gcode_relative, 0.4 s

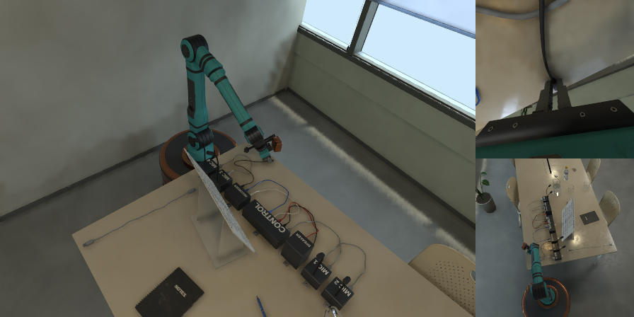R 398 395 766, -6 50 -86, -99 -11 0, 10. Base. Camera 1540 55 1929, -70 10 -71, 7 100 7

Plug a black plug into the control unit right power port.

G91 G1 X18.5 Y11.3 Z51.5 A-0.1 B-0.1 C-9.0 S0.0
